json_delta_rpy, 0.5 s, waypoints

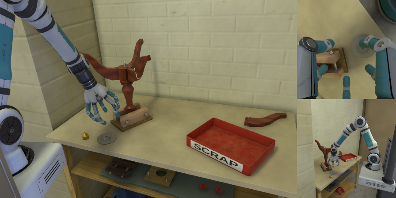R 531 -107 122, 13 -30 -94, 37 90 -24, 90, tips 0 -53 147, 51 -16 147, 32 43 147, -31 43 147, -51 -16 147. Base. Camera -367 -483 626, 89 19 -42, 17 -98 -8

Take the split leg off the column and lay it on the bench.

{"arm": {"position": {"x": 20.3, "y": -31.7, "z": 71.4}, "rotation": {"roll": -31.6, "pitch": 8.7, "yaw": 28.0}, "thumb": {"thumb_x": 0.0, "thumb_y": -0.1, "thumb_z": 0.0}, "index": {"index_x": 0.2, "index_y": -0.6, "index_z": 0.1}, "middle": {"middle_x": -0.1, "middle_y": -0.5, "middle_z": 0.0}, "ring": {"ring_x": -0.3, "ring_y": 0.4, "ring_z": -0.1}, "little": {"little_x": -0.5, "little_y": -0.3, "little_z": 0.0}}}
